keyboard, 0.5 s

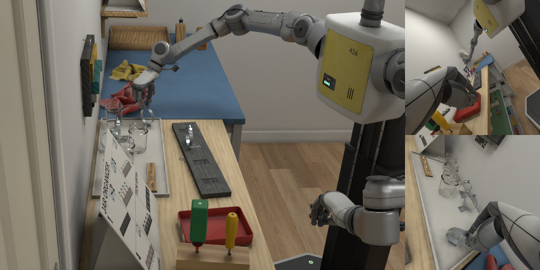R -188 875 1940, 0 100 1, -73 1 -69, 0, tips 16 37 134, 18 60 135, 7 47 77, -11 43 68. L 353 774 1062, -18 88 44, 33 47 -82, 0, tips 19 -53 132, 24 -61 136, 6 -49 132, -11 -55 131. Camera 968, 3 46 89, 100 -6 0

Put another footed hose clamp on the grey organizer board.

R> r14 w1 thumb 0 1 -1 index 0 0 1 middle 0 0 -5 ring 0 1 -5
